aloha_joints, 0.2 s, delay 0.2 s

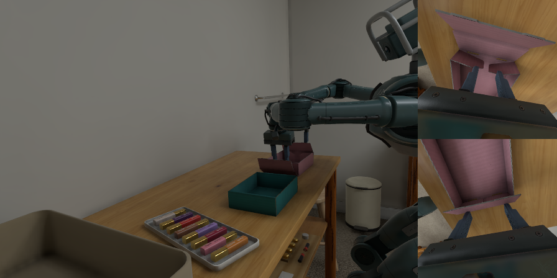R joints 106 39 -104 105 -79 83 -22, 447 -154 862, 1 0 -100, 100 -10 1, 72. L joints 92 28 -92 95 96 -79 -28, 463 48 838, -1 -18 -98, 100 -9 0, 39. Torso joints 263. Base. Camera 151 1135 1113, 50 -85 -15, -86 -50 -7
[1.603, 0.484, -1.602, 1.664, 1.680, -1.387, -0.488, 0.35, 1.847, 0.689, -1.822, 1.827, -1.386, 1.442, -0.376, 0.66, 0.263, 0.000, 0.000, 0.000]

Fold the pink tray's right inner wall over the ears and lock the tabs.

[1.592, 0.480, -1.611, 1.653, 1.681, -1.388, -0.494, 0.36, 1.840, 0.626, -1.841, 1.879, -1.515, 1.377, -0.224, 0.66, 0.263, 0.000, 0.000, 0.000]
